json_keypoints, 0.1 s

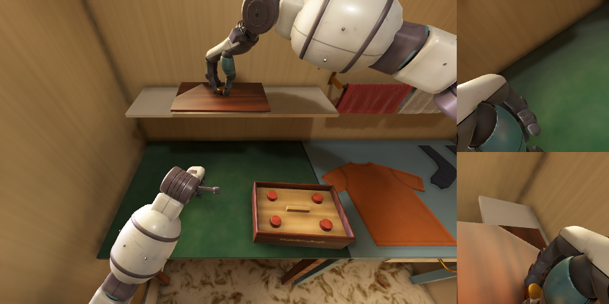R 753 23 409, 1 1 -100, 66 75 2, 18, tips 21 39 153, 31 77 155, 6 76 154. L 580 117 50, 1 0 -100, -100 -5 -1, 17, tips 21 -39 153, 30 -76 154, 6 -77 154. Base. Head 0 46. Camera 188 0 682, 70 0 -72, 0 -100 0
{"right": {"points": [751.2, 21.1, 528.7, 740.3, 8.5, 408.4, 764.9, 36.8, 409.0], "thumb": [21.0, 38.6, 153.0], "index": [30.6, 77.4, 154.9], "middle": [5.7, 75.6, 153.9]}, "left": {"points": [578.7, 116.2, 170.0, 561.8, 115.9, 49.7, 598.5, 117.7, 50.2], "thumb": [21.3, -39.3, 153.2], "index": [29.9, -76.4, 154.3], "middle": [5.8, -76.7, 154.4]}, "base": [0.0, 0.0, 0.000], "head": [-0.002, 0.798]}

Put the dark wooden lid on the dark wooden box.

{"right": {"points": [730.0, -7.6, 530.0, 723.8, -14.5, 409.8, 738.9, 2.4, 410.2], "thumb": [24.2, 64.0, 144.2], "index": [29.5, 59.4, 148.8], "middle": [5.8, 69.4, 151.2]}, "left": {"points": [578.7, 116.2, 170.3, 561.7, 116.0, 50.0, 598.7, 117.9, 50.5], "thumb": [21.3, -39.3, 153.3], "index": [29.9, -76.2, 154.6], "middle": [5.8, -76.6, 154.7]}, "base": [-0.1, 0.0, 0.000]}
